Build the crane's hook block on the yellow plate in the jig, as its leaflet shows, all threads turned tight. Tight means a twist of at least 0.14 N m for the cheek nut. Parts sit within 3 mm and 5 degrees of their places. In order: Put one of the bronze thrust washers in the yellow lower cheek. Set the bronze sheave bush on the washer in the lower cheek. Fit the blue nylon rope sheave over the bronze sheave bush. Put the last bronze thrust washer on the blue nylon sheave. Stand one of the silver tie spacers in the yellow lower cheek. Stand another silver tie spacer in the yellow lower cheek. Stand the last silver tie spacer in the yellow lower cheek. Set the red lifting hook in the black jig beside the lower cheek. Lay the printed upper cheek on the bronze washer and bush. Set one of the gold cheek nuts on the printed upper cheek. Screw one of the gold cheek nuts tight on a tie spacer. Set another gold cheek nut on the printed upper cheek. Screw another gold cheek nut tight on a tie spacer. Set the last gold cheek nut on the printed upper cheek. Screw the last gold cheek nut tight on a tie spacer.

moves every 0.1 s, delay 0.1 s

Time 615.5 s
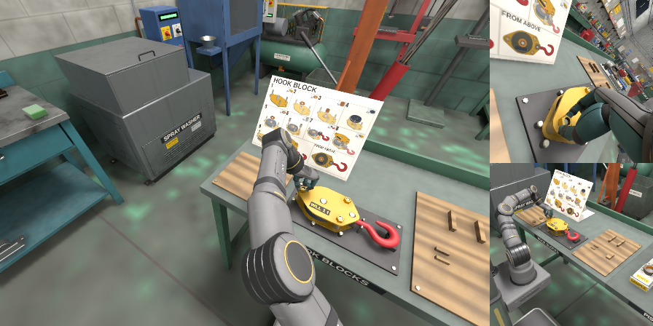C544 R548631355500600500599500488007t513526604i513553606m506538552e514583278

R501497500500493500500i501501500
R501496500500488500500t500498500i501501500
R501496500500478501500t500498500i500501500e492486482
R501496500500468500500t500495500i500504500m500500501
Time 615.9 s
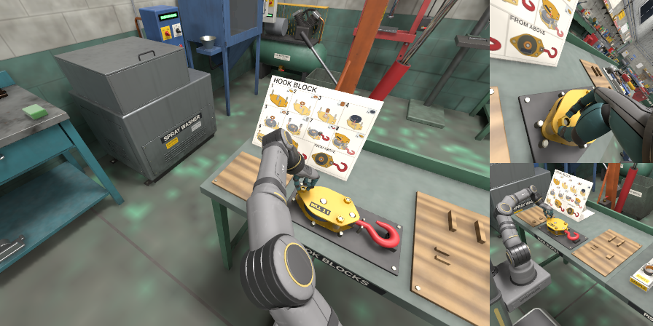C544 R548630356500600500600500500010t512524604i514556606m506538552e513581275

R502497499500454500500i499504499m500499504
R502498499500442500500m500499505
R502500499500433500500m500500505
R501501499500430500500m499500505
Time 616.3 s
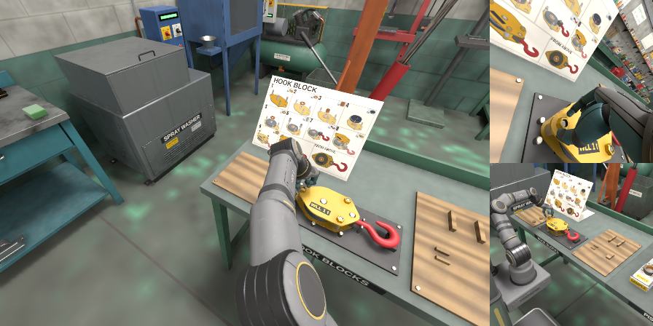C544 R549629356499600499584501555016t512520604i513559605m506537557e515568263

R500502500501430500500m499500505
R500501500501433501500
R500498500502436501500
R501495501502439500500
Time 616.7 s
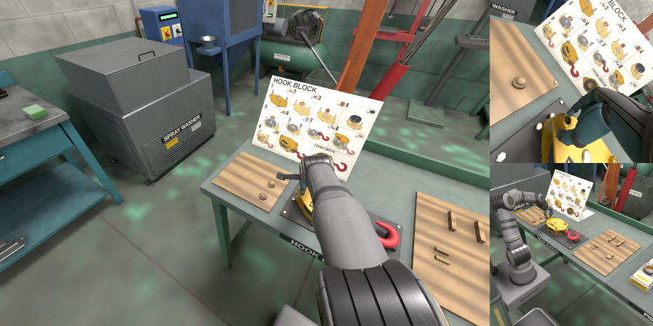C544 R548631355499600498522502597016t512520604i513560605m505537562e537555258

R502493501502440500500
R502494502502437501500
R501496502502433502500e527514529
R501498502501429503500e523522540
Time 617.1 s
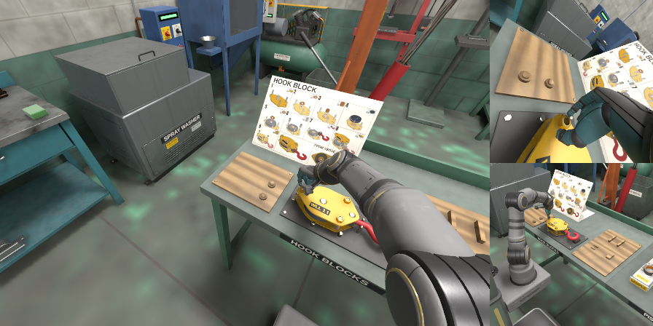C544 R549630355502600499455502589016t512520604i513560605m505537562e550555262

R500499502501427503500
R501501502500427502500
R502502501500429502500
R502504500500438502500
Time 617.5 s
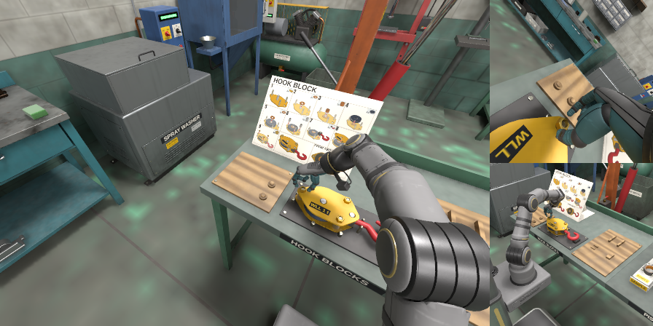C544 R548630356501600500404501528016t512520604i513560605m505537562e556565277

R502504499500450502500
R502503498500468501500
hold
hold
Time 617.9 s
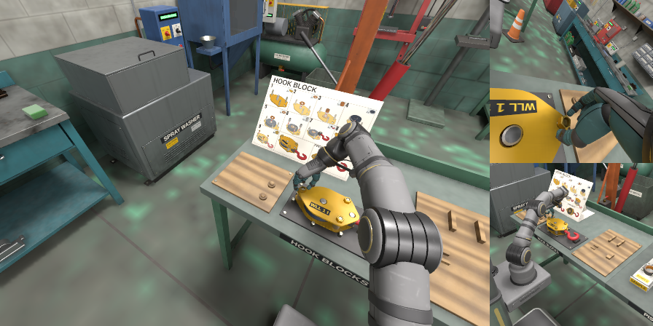C544 R548631356500600500401500483016t512520604i513560605m505537562e559577287

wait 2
R500500500500501500500t500502500i499498500
R500500500500502500500t500504500i499496500
R500500500500505500500i500496500
R500499500500509500500t500504500i500495500
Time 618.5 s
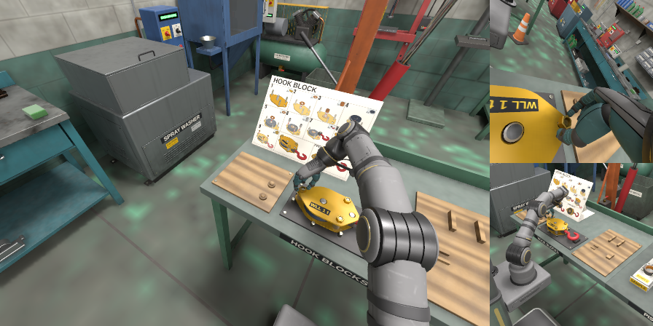C544 R548631356500600500401500484013t512522604i512558605m505537562e559577287

R501499500500519500500t500503500i500495500
R501499499500532500500t500503500i500495500
R500499499500548500500t500498500i500495500e488461466
R501499499500561500500t501502499i501497499
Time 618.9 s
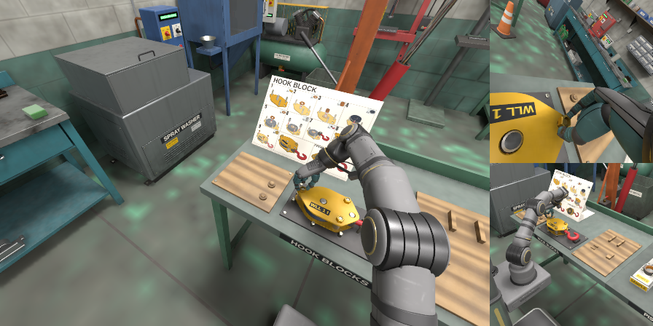C544 R548631356500600500400500501009t512524604i513554605m505537562e559572283

R501499499500569500500t501509498i501492497m500500499
R502499498500572500500t502517495i502488495m500500497
R502499498500571500500t503518495i502487495
R501500498500569500500i502486495m500500497
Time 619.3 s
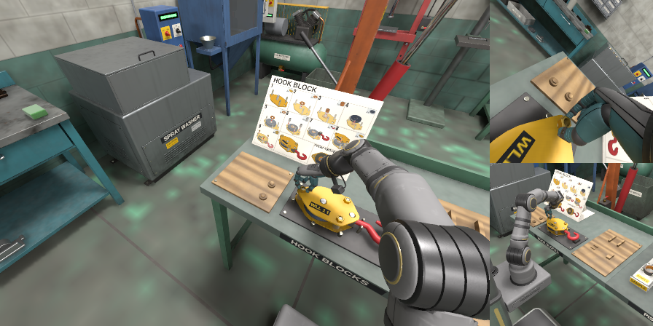C544 R548631356500600499433501574007t511525604i513552605m505537560e551556265

R501500498500565500500t504515495m500500497
R500500499501561500500e463496482
R499500500501559500500t503513496m500500497
R499500500500561499500
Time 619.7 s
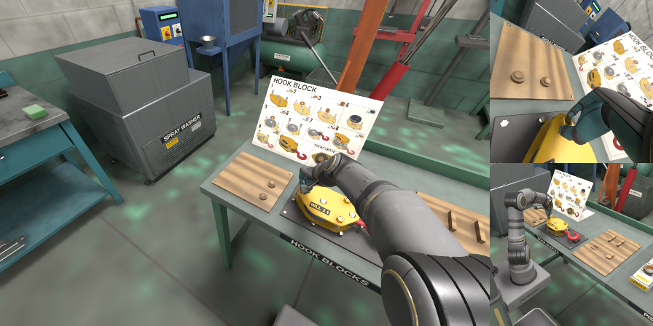C544 R549632355499600499499501600006t513527604i513553605m505537557e541554258

R499499500500566499500
R500498501500570498500m500500498
R499498501501572497500
R499498501500573497500
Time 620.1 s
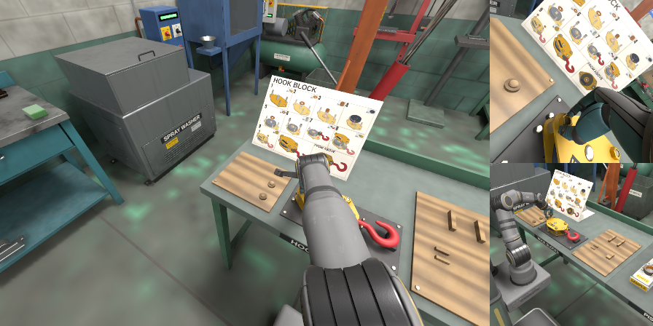C544 R549631356497600499566503575006t513526604i513553605m505537554e519564262

R499499500500571497500m500501498
R499499500499563498500
R499500500499550498500
R499500499499531499500
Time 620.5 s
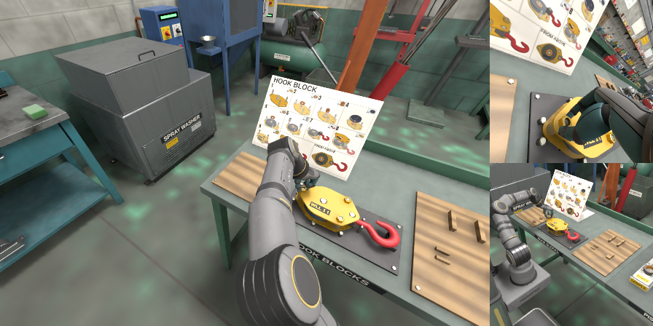C544 R549631356499600501600501508007t512526604i513552605m505538552e513580274

hold
hold
R499499500
hold
